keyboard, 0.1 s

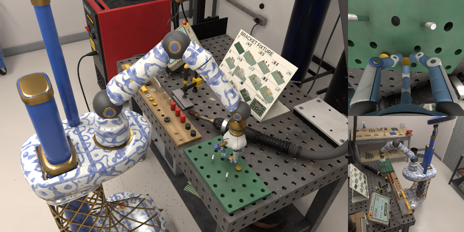R 240 989 860, 0 100 0, -4 0 100, 17, tips 0 -16 146, 14 8 146, -15 9 146. Base. Camera 1031, 0 66 75, 100 0 0

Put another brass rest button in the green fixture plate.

> f2 x2
